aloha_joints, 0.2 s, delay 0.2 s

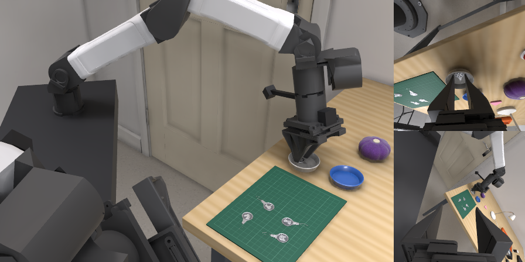R joints -29 -36 145 72 29 47, 211 -195 221, 41 77 -49, 81 -6 58, 75. L joints 21 60 51 56 77 -44, 548 107 17, 13 -29 -95, 91 41 0, 24. Camera 236 -559 557, 11 82 -56, 99 -14 0
[0.358, 1.040, 0.885, 0.983, 1.339, -0.762, 0.32, -0.503, -0.636, 2.539, 1.258, 0.509, 0.818, 1.00]

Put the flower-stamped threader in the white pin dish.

[0.358, 1.037, 0.874, 1.016, 1.338, -0.762, 0.31, -0.503, -0.636, 2.539, 1.258, 0.509, 0.818, 1.00]
